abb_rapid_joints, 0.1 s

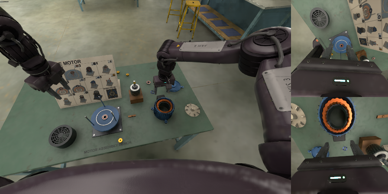R joints 98 18 -120 75 -66 15 138, 556 -116 916, -1 -1 -100, -17 99 0, 70. L joints 138 63 -134 108 -84 19 19, 442 350 1081, 0 -1 -100, 94 -34 0, 45. Torso joints 780. Base. Camera 129 1 1480, 57 -2 -82, -3 -100 0
T_ROB_R: MoveAbsJ [98.0,17.8,-120.0,74.8,-65.5,14.5,138.4], vmax, fine, tool0;
T_ROB_R: g_MoveTo 70.0;
T_ROB_L: MoveAbsJ [138.0,62.8,-133.6,108.5,-84.1,19.2,19.0], vmax, fine, tool0;
T_ROB_L: g_MoveTo 44.9;
Set_torso [779.9];
Set_base [0.0,0.0,0.0];

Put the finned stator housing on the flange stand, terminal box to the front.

T_ROB_R: MoveAbsJ [97.4,17.7,-120.1,74.5,-65.0,13.9,138.7], vmax, fine, tool0;
T_ROB_L: MoveAbsJ [138.5,62.5,-134.0,108.4,-84.1,19.5,19.0], vmax, fine, tool0;
